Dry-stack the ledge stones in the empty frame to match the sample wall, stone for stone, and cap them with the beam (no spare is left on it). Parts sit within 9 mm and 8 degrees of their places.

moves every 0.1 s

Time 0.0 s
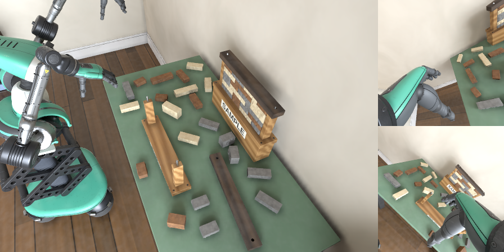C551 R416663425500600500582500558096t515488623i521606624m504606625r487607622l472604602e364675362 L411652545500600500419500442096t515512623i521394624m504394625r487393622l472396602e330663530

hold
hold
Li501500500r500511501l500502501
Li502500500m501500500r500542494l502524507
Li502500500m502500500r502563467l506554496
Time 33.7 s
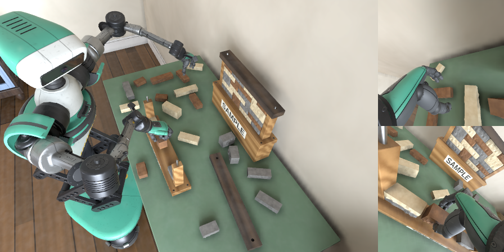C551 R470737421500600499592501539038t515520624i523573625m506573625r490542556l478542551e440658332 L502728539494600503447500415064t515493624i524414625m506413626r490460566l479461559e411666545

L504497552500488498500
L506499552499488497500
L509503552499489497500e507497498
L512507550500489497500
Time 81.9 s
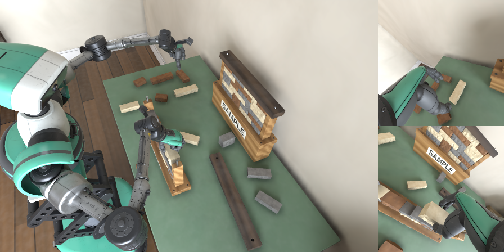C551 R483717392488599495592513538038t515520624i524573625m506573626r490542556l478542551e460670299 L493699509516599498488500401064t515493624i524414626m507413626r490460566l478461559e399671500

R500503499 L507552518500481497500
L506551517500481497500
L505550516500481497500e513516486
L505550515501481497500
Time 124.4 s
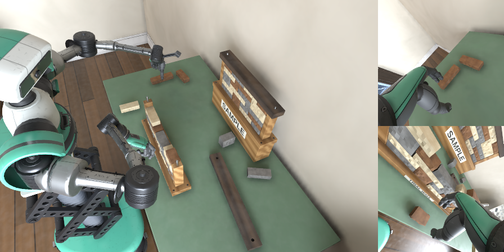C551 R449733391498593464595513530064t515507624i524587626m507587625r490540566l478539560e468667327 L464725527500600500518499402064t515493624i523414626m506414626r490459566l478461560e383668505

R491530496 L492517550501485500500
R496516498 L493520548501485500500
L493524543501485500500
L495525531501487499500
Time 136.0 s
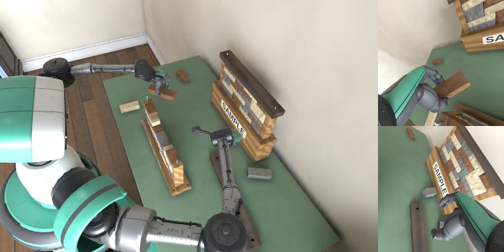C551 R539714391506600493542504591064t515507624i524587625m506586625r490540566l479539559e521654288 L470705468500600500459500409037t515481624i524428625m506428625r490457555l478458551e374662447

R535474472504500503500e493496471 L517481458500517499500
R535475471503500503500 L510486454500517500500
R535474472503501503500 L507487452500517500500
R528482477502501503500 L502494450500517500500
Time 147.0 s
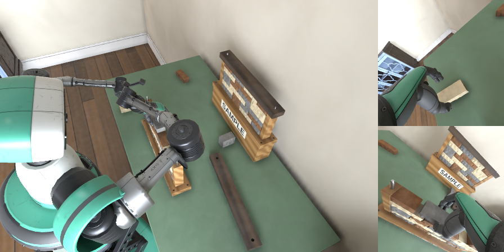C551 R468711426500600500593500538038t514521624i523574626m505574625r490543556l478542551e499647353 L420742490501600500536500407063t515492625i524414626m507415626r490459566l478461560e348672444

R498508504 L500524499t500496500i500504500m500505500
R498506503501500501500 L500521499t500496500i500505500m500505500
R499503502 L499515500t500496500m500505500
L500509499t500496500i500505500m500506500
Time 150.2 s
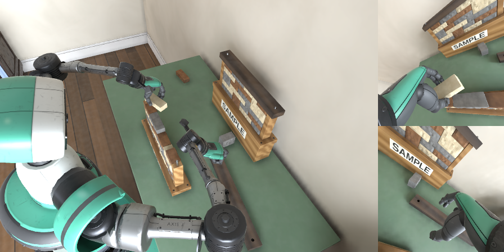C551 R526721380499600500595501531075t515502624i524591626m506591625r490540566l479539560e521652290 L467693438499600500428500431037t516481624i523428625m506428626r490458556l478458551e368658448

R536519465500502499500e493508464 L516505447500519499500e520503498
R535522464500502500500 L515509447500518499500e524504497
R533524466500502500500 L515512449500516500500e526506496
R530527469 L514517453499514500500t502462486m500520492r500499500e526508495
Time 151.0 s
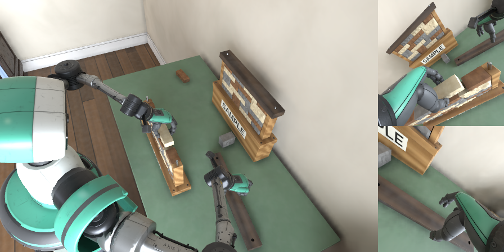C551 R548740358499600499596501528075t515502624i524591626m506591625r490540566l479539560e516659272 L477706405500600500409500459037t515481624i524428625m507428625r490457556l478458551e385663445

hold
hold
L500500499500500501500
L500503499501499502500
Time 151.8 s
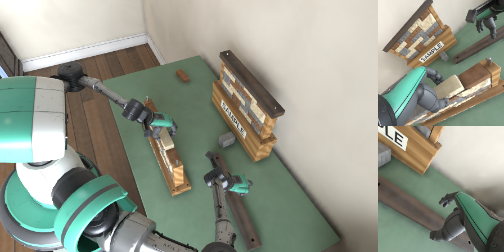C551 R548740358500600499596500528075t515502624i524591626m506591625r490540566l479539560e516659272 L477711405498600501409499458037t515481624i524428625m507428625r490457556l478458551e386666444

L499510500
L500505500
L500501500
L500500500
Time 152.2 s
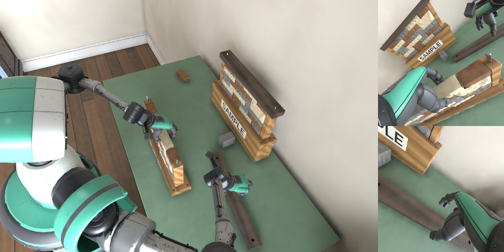C551 R548740358500600499596501528075t515502624i524591626m506591625r490540566l479539560e516659272 L477714405498600501409499458037t515481624i524428625m507428625r490457556l478458551e385667444

hold
hold
L500500500t503470492i499515497m499516495
Lt501490498i500505499m500506498
Lt500501500i500499500m500499500
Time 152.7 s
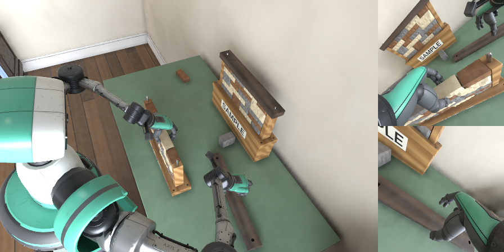C551 R548740358500600499596500528075t515502624i524591626m506591625r490540566l479539560e516659272 L477715405498600501409499458038t515482624i524428626m507428626r490457556l478458551e385668444

L499497499t500501500
L499489499t500501500i499498500m500498500
L499481501t500501500i500498500m500498500
L496476508t500505500i500495500m500495500r500501501l500501501e493485503
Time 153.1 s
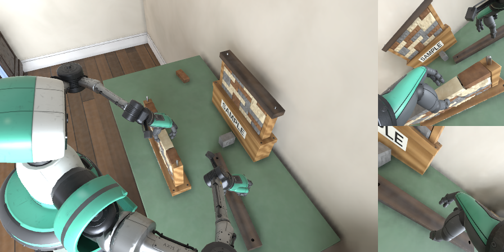C551 R548740358500600499596500528075t515502624i524591626m506591625r490540566l479539560e516659272 L477711405498600501409499458043t515484624i524426626m507425626r490457556l478458551e385666444

L491475517t500508500i500490500m500490500r500503503l500500503
L484478529500499500500t500511500i500486500m500486500r500502506l500501504
L478486539500498500500r500501504l501503504
L475491544500498500500r500500503l501502505
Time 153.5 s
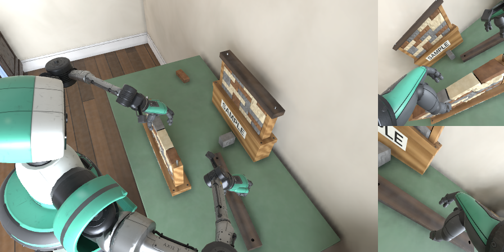C551 R548740358500600499596501528075t515502624i524591626m506591625r490540566l479539560e516658273 L471702416498600501410499457067t515495625i524412626m507412626r490460561l478460555e374661447

L475495545500498500500r500500502
L475496545500498500500r500500502
L475497544499498500500r500500502l500500502e461496497
L475497544500498499500r500500502e463495495
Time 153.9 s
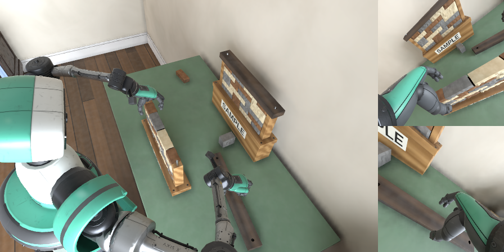C551 R548740358500600499596500528075t515502624i524591626m506591625r490540566l479539560e516658273 L460700436498600500411499454071t515496624i524411626m507410626r490460564l478461559e356660447

L475497545500498499500r500500502
L475498545500498500500r500500502
L475498545500498500500
L476499545500497500500
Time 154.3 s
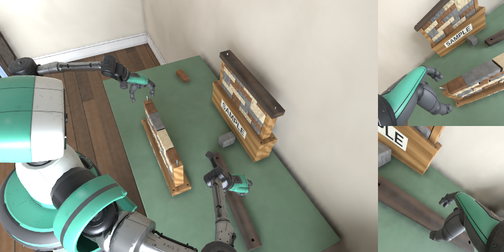C551 R548740358500600499596500528075t515502624i524591626m506591625r490540566l479539560e516658273 L449699455499600500412500452071t515496624i524410626m507410626r490460566l478461560e343660444

L476499545
L476499545500498499500
L476499545500498499500
L476500545500498500500
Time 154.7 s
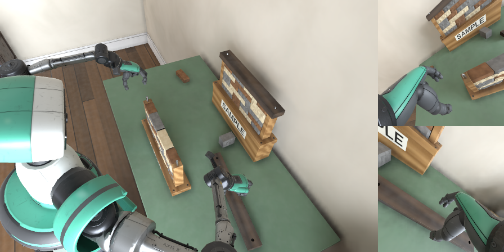C551 R548740358500600499596500528075t515502624i524591626m506591625r490540566l479539560e516658273 L439699474500600500414500449071t515496624i524410626m507410626r490460566l478461560e336660441

L477501543500498500500
L482501535
L486501525
L493500513
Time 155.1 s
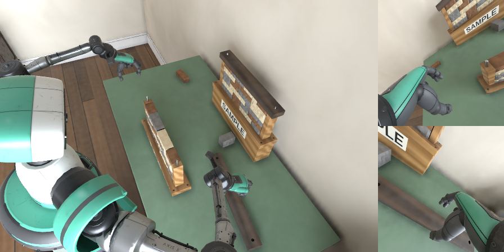C551 R548740358500600499596500528075t515502624i524591626m506591625r490540566l479539560e516658273 L430699490500600499415500448071t515496624i524410626m507410626r490460566l478461560e334660440

hold
hold
L500500499
hold
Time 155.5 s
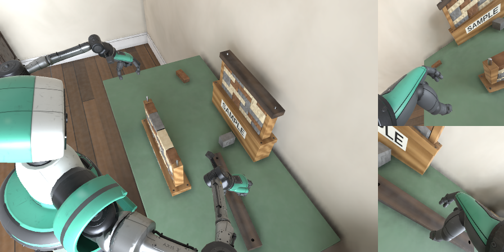C551 R548740358500600499596500528075t515502624i524591626m506591625r490540566l479539560e516658273 L430699491500600500415500448071t515496624i524410626m507410626r490460566l478461560e334660440

hold
hold
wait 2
R500509500500501500500t500505500i500497500m500495500
R500518499
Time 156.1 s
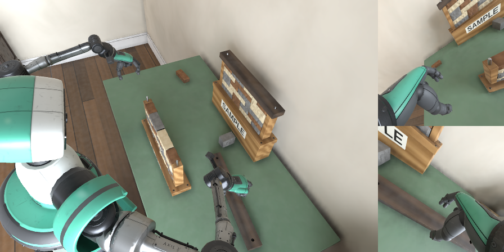C551 R548743358500600499596501527070t515504624i524590626m506589625r490540566l479539560e517659273 L430699491500600500415500448071t515496624i524410626m507410626r490460566l478461560e334660440

R500525499t500505500i500497500m500495500
R500526500501501500500t500505500i500497500m500495500 L500500500
R500522500i500497500m500495500
R500516499t500504500i500497500m500495500
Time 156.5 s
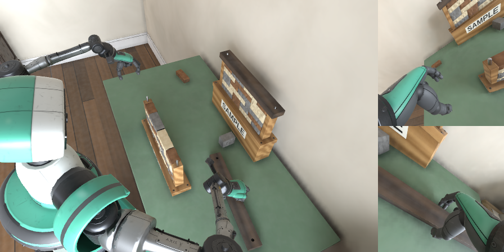C551 R548753358500600500597500526060t515510624i524586626m506583625r490540566l479539560e518661277 L430700491500600500415500448071t515496624i524410626m507410626r490460566l478461560e334660440

R499510500t500504500i500496500m500495500
Rt500504500m500499500
Rt500504500i500496500
R499500499t500504500i500496500
Rt500504500i500496500
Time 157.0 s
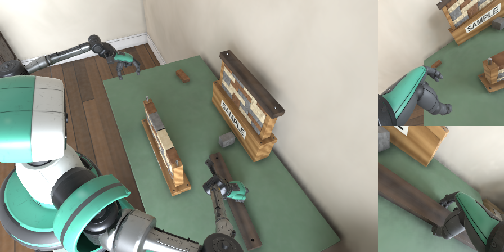C551 R548755358500600500597500526052t515515625i524582626m506582626r490540566l479539560e518662278 L430700491500600500415500448071t515496624i524410626m507410626r490460566l478461560e334660440

Rt500499500i500500499
R499498500t500513498i499493499m500492498r500500499l500500499
R496489503t502527494i499485498m499485497r500500497l501500497
R492477508t503538489i498480497m499481495
R483466516500499499500r500500497l501501497e502489504
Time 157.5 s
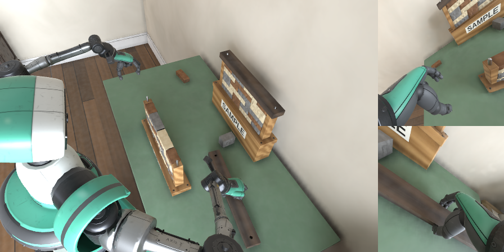C551 R546749360500600500597500526048t515517624i523580625m506580625r490540563l479539557e518661277 L430699491500600500415500448071t515496624i524410626m507410626r490460566l478461560e334660440

R473461524t503539487i498480496m500480494r500500497l501500497 Le499495500
R467462528500498500500r500500497l500500498
R465465530r500500497l500500498
R465469530500498500500
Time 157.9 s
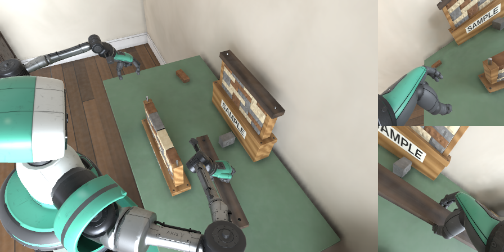C551 R531734372500600500596500528048t515517624i523580625m506580625r490540560l479539554e520657284 L430699491500600500415500448071t515496624i524410626m507410626r490460566l478461560e334659440

R464470531500498500500r500501497l500501498
R464470531500498501500
R464469531500498501500e502487537
R465468531500498500500r499501499l500501499e500486539
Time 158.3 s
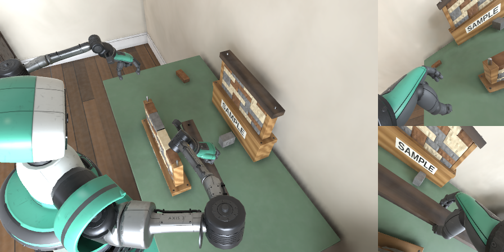C551 R516721385500600500595500531048t515517624i523580625m506580625r490541557l479540552e522653298 L430699491500600500415500448071t515496624i524410626m507410626r490460566l478461560e334659440

R466467530500498500500e498484537
R466467529e496484536
R467465529500498500500r500501499l500501499e493483537
R466466527500498500500e491485536
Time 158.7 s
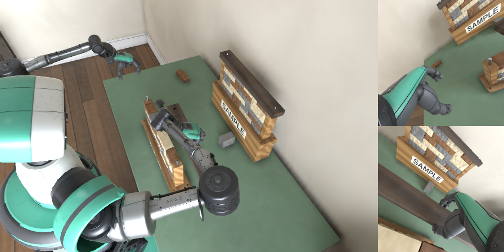C551 R501707398500600499594500534048t515517624i523580625m506580625r490542556l478542551e520646314 L430700491500600500415500448071t515496624i524410626m507410626r490460566l478461560e334658440

R465466526500498501500e490485534
R462469526500498501500e486485535
R459475525501498500500e483487537
R456484525501498500500e479491540
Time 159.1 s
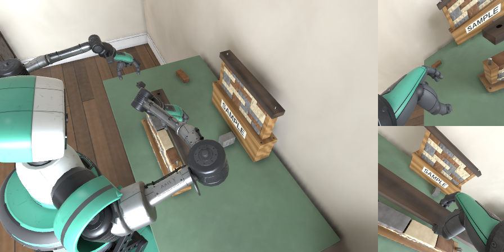C551 R484696409500600500593500536048t515517624i523580625m506580625r490542556l478542551e514640330 L430699491500600500415500448071t515496624i524410626m507410626r490460566l478461560e334658440

R457493524e478494538
R468504518500499500500
R482512510
R493510503
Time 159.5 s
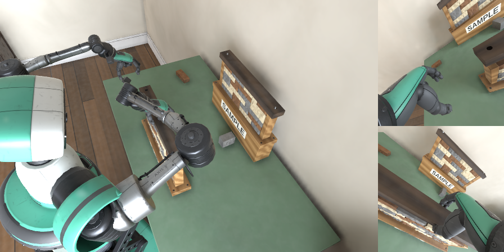C551 R472698416500600499593500537048t515517624i523580625m507580625r490542556l478542551e506639343 L430700491500600500415500448071t515496624i524410626m507410626r490460566l478461560e334658440

R499503500
hold
hold
R500500500
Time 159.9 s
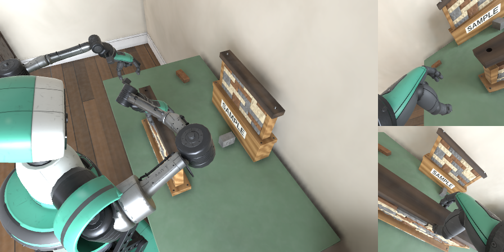C551 R473699416500600500593500537048t515517624i523580625m507580625r490542556l478542551e506640343 L430699491500600500415500448071t515496624i524410626m507410626r490460566l478461560e334658440

R500501500
R500502499501501500500
R499501499
hold
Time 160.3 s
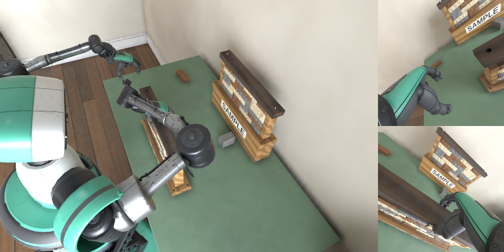C551 R472700416500600501593500536048t515517624i523580625m507580625r490542556l478542551e506641343 L430700491500600500415500448071t515496624i524410626m507410626r490460566l478461560e334659440

hold
hold
R500499500
R500500499499500500500
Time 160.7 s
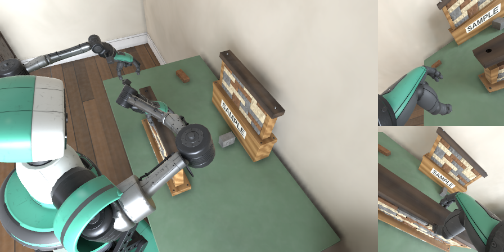C551 R472700416500600501593500536048t515517624i523580625m507580625r490542556l478542551e506641343 L430700491500600500415500448071t515496624i524410626m507410626r490460566l478461560e334658440

R499502499
R499503500
R500504500
R500504499
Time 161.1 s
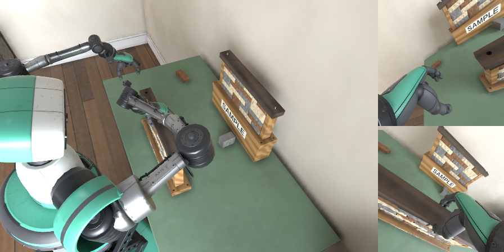C551 R472702416500600500593500536048t515517624i523580625m507580625r490542556l478542551e506642344 L430700491500600500415500448071t515496624i524410626m507410626r490460566l478461560e334658440

R500504499
R500504500
R500505500
R499505500
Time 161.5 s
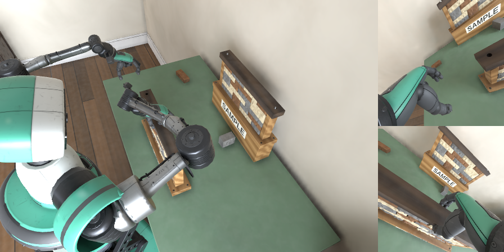C551 R472705416500600500593500536048t515517624i523580625m507580625r490542556l478542551e506643344 L430700491500600500415500448071t515496624i524410626m507410626r490460566l478461560e334658440

R499504499
R500504499
R500504500
R500504500t505538487r500501500
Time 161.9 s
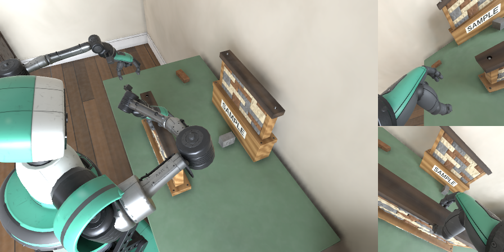C551 R472707416500600500593500536048t515517624i523580625m507580625r490542556l478542551e506644345 L430700491500600500415500448071t515496624i524410626m507410626r490460566l478461560e334659440

R500504500
R500503499
R500502499
hold
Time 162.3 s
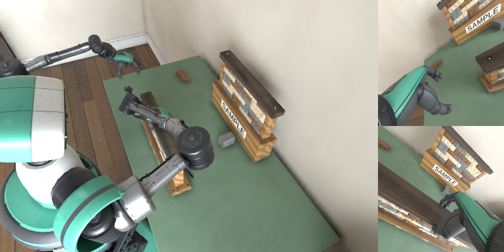C551 R472709416500600500593500537048t515517624i524580625m507580625r490543556l478542551e506645345 L430700491500600500415500448071t515496624i524410626m507410626r490460566l478461560e334658440

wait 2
Rt502520496i499490499m499490498
Rt500501500i500499500m500499500
R500498500t500499500i500501500m500501500
R499496500t500499500i500502500m500502500
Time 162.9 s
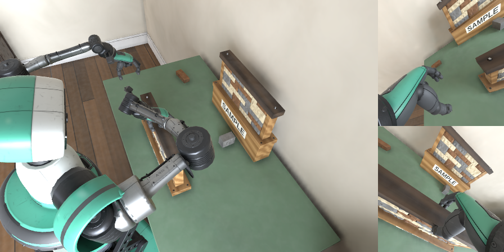C551 R472709416500600500593500536052t515514625i524581625m506582625r490543556l478542551e506645345 L430700491500600500415500448071t515496624i524410626m507410626r490460566l478461560e334658440

R499490500t500499500i500502500m500502500
R500483499t500498500i500503500m500502500
R503474495t500491500i500508500m500508500r500499502l501498502e503486492
R506468489t500487500i500513500m500513500r500498506l500499503e506482485
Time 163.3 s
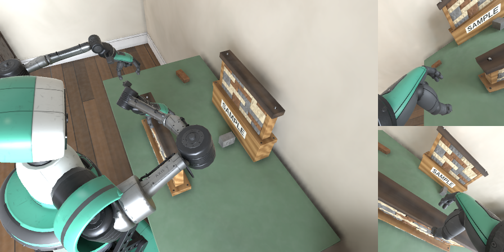C551 R473700414500600500593500536064t515509625i524588626m506588626r490542557l478541552e506642343 L430700491500600500415500448071t515496624i524410626m507410626r490460566l478461560e334659440

R511467477t500484500i500515500m500516500r500499505l501498506e512484475
R516469468t500485499i500514499m500515499r500499503l500499504e517486465
R520477461i500507500m500508500r500500502e518492460
R522480459t500496500i500501500m500501500r500500502l500500502e516494457
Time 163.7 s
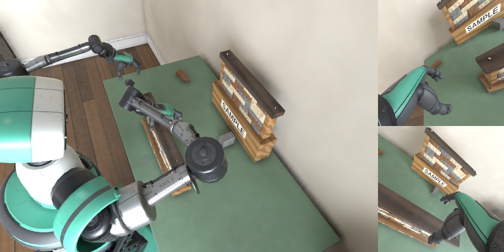C551 R480688400500600500593500536096t515492624i524604625m507604625r490541562l478540557e513636330 L430700491500600500415500448071t515496624i524410626m507410626r490460566l478461560e334659440

R523484458r500500502
R523488457499499500500i500499500r500500502
R524489457r500500502l501500501
R523490460
